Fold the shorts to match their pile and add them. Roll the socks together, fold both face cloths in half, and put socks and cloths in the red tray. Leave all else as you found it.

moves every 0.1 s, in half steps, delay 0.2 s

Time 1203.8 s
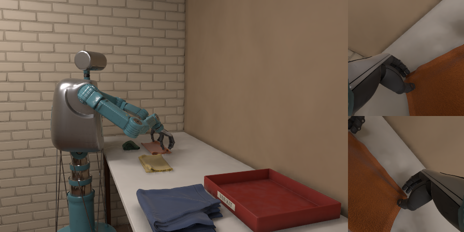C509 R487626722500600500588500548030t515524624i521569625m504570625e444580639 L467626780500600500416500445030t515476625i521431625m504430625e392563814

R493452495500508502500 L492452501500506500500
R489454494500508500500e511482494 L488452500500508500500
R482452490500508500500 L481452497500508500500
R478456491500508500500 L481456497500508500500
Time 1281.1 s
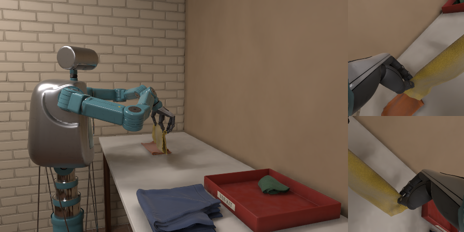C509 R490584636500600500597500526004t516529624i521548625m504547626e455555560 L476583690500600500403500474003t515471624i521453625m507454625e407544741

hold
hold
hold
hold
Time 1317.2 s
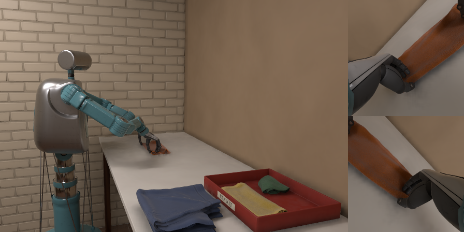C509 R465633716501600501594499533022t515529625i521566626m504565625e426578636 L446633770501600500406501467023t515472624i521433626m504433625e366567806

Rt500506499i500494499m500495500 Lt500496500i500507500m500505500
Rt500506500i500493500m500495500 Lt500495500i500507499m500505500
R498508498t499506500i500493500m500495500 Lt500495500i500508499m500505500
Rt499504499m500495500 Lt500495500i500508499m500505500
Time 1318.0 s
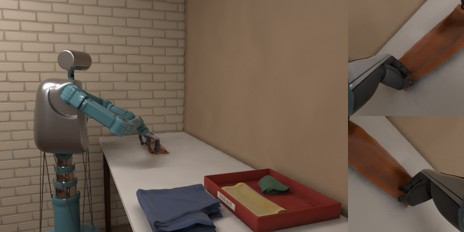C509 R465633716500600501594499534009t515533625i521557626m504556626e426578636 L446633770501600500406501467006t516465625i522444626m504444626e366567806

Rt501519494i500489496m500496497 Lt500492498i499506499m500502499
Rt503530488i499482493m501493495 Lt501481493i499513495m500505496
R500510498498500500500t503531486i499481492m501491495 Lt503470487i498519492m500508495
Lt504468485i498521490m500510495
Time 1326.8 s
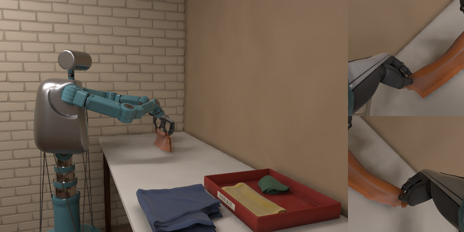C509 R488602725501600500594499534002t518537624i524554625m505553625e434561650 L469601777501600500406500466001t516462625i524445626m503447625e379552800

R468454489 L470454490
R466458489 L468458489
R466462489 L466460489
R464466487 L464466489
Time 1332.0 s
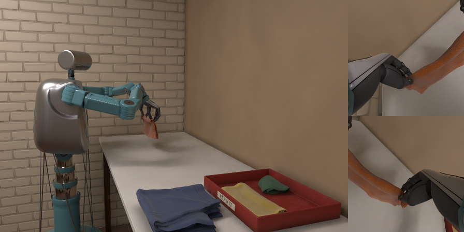C509 R467581711500600500594500534002t518537624i524554625m505553625e437555634 L448581764500600499406500466001t516462625i524445626m503447625e371543807

B500468499
B500464499
B500459500
B501455500
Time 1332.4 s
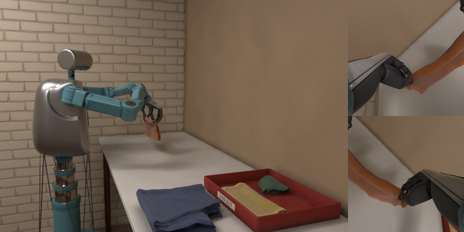C509 R472581697500600500594500534002t518537624i524554625m505553625e442555621 L454581750500600499406500466001t516462625i524445626m503447625e376543794

B501451499
B500447499
B500444499
B500441499
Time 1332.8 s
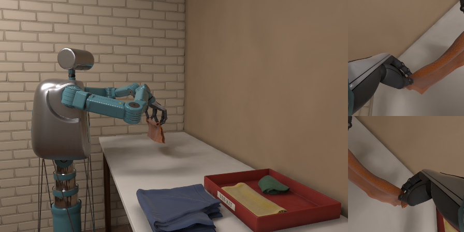C509 R481581675500600500594500534002t518537624i524554625m505553625e450555600 L462581728500600499406500466001t516462625i524445626m503447625e384544773

B500438499
B500435499
B500433499
B501432499
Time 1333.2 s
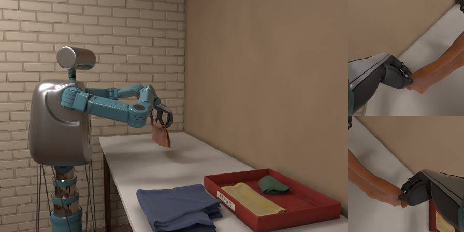C509 R490581648500600500594500533002t518537624i524554625m505553625e459555573 L472581701500600500406500467001t516462625i524445626m503447625e393543747

B501431499
B500429499
B500428499
B500428499
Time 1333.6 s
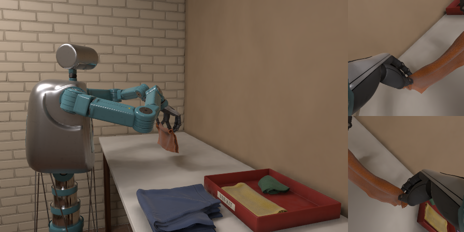C509 R500581622500600500594500533002t518537624i524554625m505553625e469555544 L481581675500600499406500467001t516462625i524445626m503447625e405543717

B500428499
B500429499
B501429499
B501430499
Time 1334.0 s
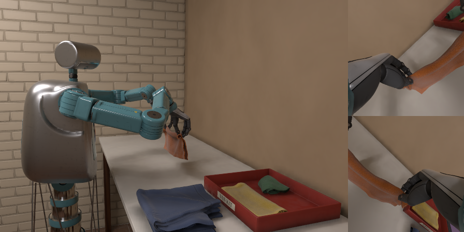C509 R512581587500600500595500533002t518537624i524554625m505553625e480555513 L494581640500600500405500467001t516462625i524445626m503447625e416543686

B500432499
B500434499
B500436499
B500439499
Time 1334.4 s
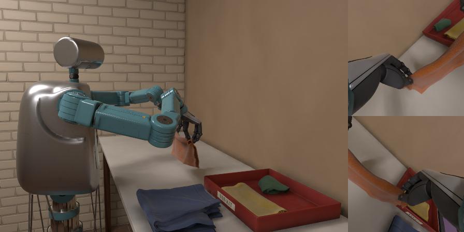C509 R521581561500600500595500532002t518537624i524554625m505553625e490555483 L503581614500600500405500468001t516462625i524445626m503447625e426543657

B500442499
B501445499
B501448500
B500451500
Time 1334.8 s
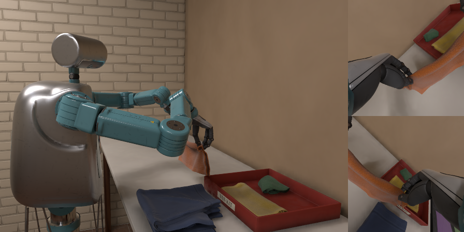C509 R530581536500600500595500532002t518537624i524554625m505553625e499555458 L512581589500600500405500468001t516462625i524445626m503447625e436543632

B500455499
B500460499
B500465500
B500469500
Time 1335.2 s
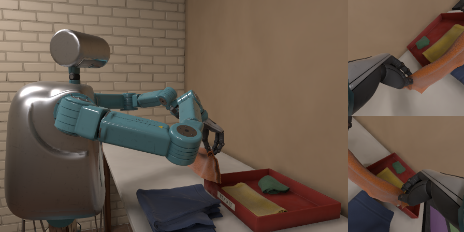C509 R537581516500600500595500532002t518537624i524554625m505553625e505555438 L519581569500600500405500468001t516462625i524445626m503447625e442543612

B500474499
B500479499
B500484500
B500489500
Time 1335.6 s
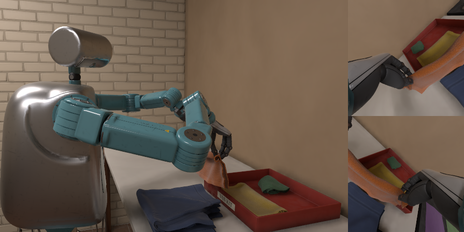C509 R541581504500600500595500532002t518537624i524554625m505553625e509555427 L523581558500600500405500468001t516462625i524445626m503447625e447543601

B500494500
B503496500
B514493500
B527485500
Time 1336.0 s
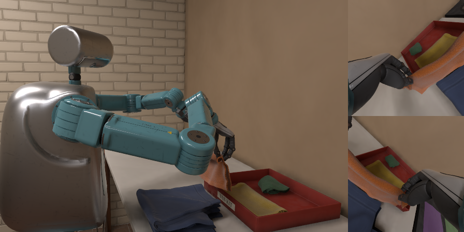C509 R542581501501600500595499532002t518537624i524554625m505553625e511555424 L524581555501600500405500468001t516462625i524445626m503447625e448543598

B537479500
B539478500
B532481500
B519488500
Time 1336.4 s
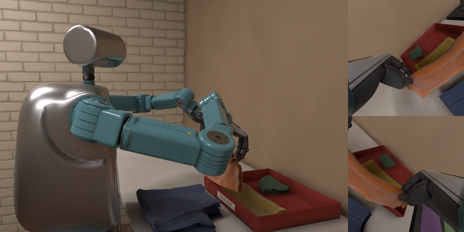C509 R561581498500600500595500532002t518537624i524554625m505553625e527555421 L543581551500600500405500468001t516462625i524445626m503447625e464544595

hold
hold
hold
hold
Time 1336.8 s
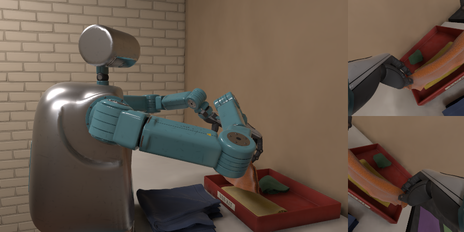C509 R563581497500600500595500532002t518537624i524554625m505553625e533555419 L546581551500600500405500468001t516462625i524445626m503447625e470543594

hold
hold
hold
hold
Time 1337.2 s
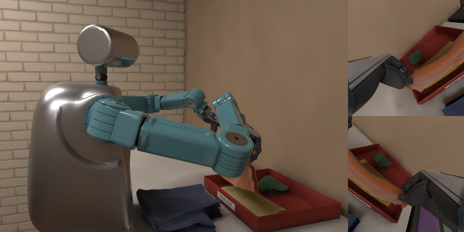C509 R564581497500600500595500532002t518537624i524554625m505553625e532555420 L546581550500600500405500468001t516462625i524445626m503447625e470543594

hold
hold
hold
hold
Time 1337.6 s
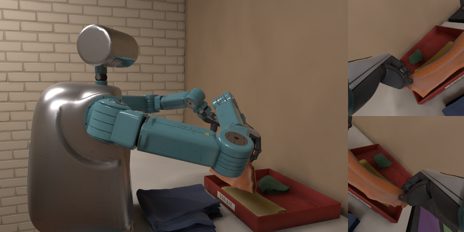C509 R564581497500600500595500532002t518537624i524554625m505553625e532555420 L546581550500600500405500468001t516462625i524445626m503447625e470543594

hold
hold
hold
hold
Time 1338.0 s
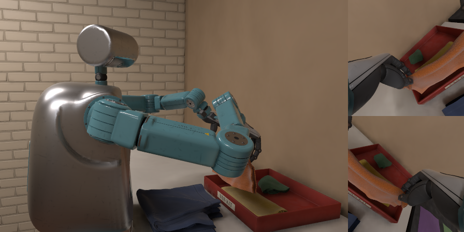C509 R564581497500600500595500532002t518537624i524554625m505553625e532555420 L546581551500600500405500468001t516462625i524445626m503447625e470543594

hold
hold
hold
hold
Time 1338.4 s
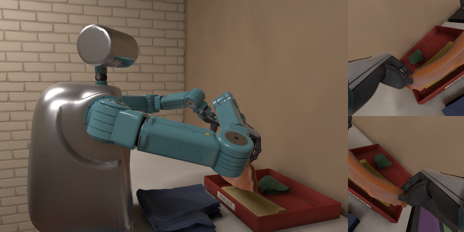C509 R564581497500600500595500532002t518537624i524554625m505553625e532555420 L546581551500600500405500468001t516462625i524445626m503447625e470543594

hold
hold
hold
hold
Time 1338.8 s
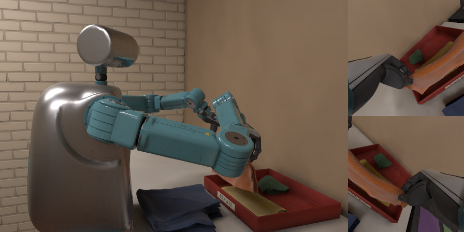C509 R564581497500600500595500532002t518537624i524554625m505553625e532555420 L546581551500600500405500468001t516462625i524445626m503447625e470543594

hold
hold
hold
hold
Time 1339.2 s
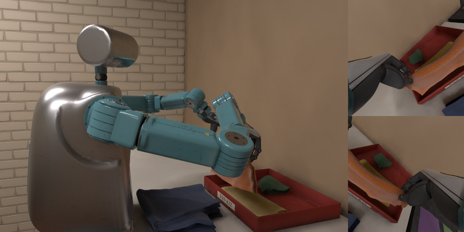C509 R564581497500600500595500532002t518537624i524554625m505553625e532555420 L546581551500600500405500468001t516462625i524445626m503447625e470543594

hold
hold
hold
hold
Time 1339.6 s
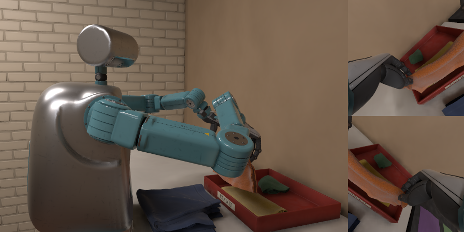C509 R564581497500600500595500532002t518537624i524554625m505553625e532555420 L546581551500600500405500468001t516462625i524445626m503447625e470543594

hold
hold
hold
hold
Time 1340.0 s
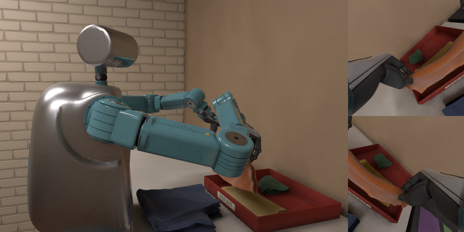C509 R564581497500600500595500532002t518537624i524554625m505553625e532555420 L546581551500600500405500468001t516462625i524445626m503447625e470543594

hold
hold
hold
R519502503501500496500 L521502505501500496500
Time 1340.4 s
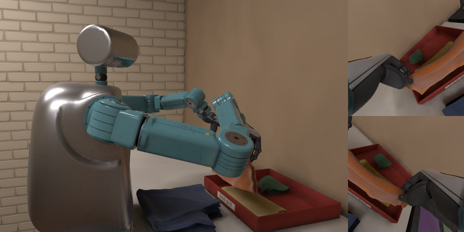C509 R564581497500600500595500532002t518537624i524554625m505553625e532555420 L546581551500600500405500468001t516462625i524445626m503447625e470543594

R539504506503500493500 L540504508503500493500
R548506509503500493500 L550506511503500493500
R548506509503500491500 L550506511503500491500
R546508509503500491500 L548508513503500491500
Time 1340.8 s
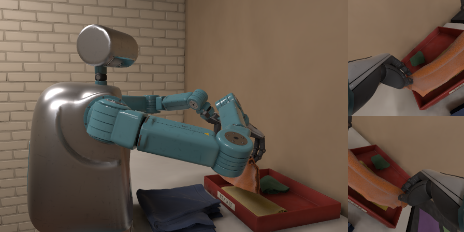C509 R570582498504600502595496532002t518537624i524554625m505553625e532556420 L553582552504600501405504468001t516462625i524445626m503447625e472544591

R546510511503500491500 L546510511503500491500
R546510511503500491500 L546510513503500491500
R544512512503500491500 L546510513503500491500
R544512514503500491500 L546510513504500489500
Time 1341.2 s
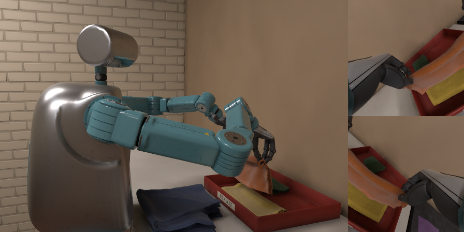C509 R582584501510599504594489531002t518537624i524554625m505553625e532556423 L565584555510599503406511468001t516462625i524445626m503447625e476546588

R547512515502500490500 L546512513504500489500e514502484
R549512515502500490500 L547514515503500491500
R549514515503500491500 L549514517503500491500
R547516517505500491500i496482491 L549516517502500490500
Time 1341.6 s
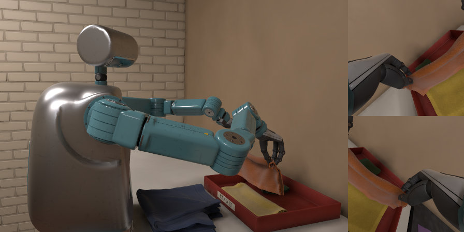C509 R591586504516599505594483531001t518537624i524554625m505553625e532557427 L574586558516599505406516469001t516461625i524445626m503447625e479547584

R547520515504500489500e497498523 L545520516502500490500
R541524514502500490500i497481491 L540522512503500491500
R536524511503500491500 L534526511503500491500
R528534510503500493500 L528534510503500491500
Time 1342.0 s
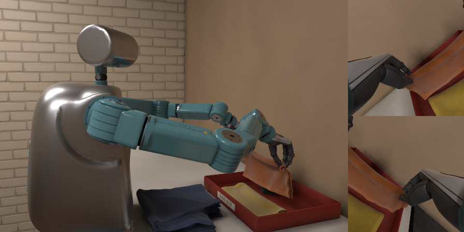C509 R602591508523597507592476531001t516537624i520554625m505553625e531556433 L585591561522597507408523469001t516461625i524445626m503447625e482549578

R521542507 L522542509
R507542503 L509542503
R491538497500500500500 L491538497500500500500
R472532490499500504500 L473534492499500504500
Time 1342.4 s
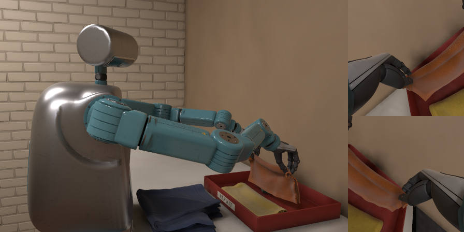C509 R605600509525597508592474531001t517538624i522554625m505553625e530560436 L588599563525597508408526469001t516461625i524445626m503447625e484553574

R459528486497500507500 L460528488499500506500
R457524484497500509500 L457524484497500509500e483506525
R457524486498500510500 L457522486498500510500
R459524486498500510500 L457524486496500511500
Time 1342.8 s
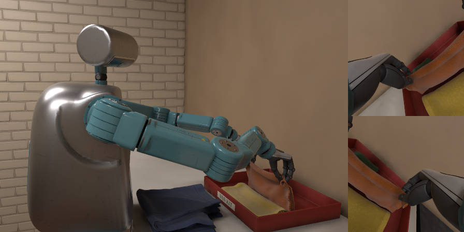C509 R598605506521598507592478531001t517537624i522554625m505553625e529564431 L581605560521597507408522469001t516461625i524445626m503447625e481557578

R459526486496500511500e499508478 L457526486496500511500
R460526488496500511500 L460526488498500510500
R462528488498500510500 L462528488498500510500
R464532487498500510500 L464532487496500511500
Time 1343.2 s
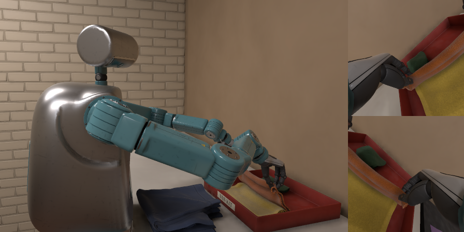C509 R589610504514599505594486531001t517537624i522554625m505553625e529567426 L572610557514599505406515469001t516461625i524445626m503447625e477559582

R464534489498500510500 L466534487496500511500
R466534489496500511500 L468534489498500510500
R468536489496500511500 L468536491498500510500
R472538490496500511500 L470540490496500511500e492508503
